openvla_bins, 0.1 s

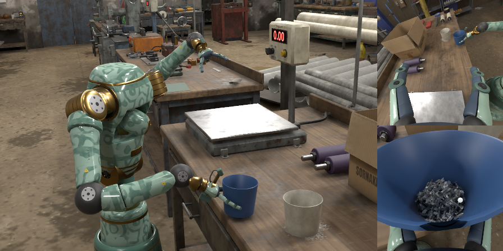R 135 209 1281, 91 40 13, 0 30 -95, 83, tips 0 -46 97, 0 47 97. L 92 -220 1643, 38 63 -68, -89 44 -10, 83, tips 0 50 96, 0 -49 97. Camera 632, -5 -95 -30

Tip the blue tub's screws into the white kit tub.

136 119 127 135 130 128 208 128 129 127 128 127 127 128 128 128 128 128 128 255 128 128 128 128 128 128
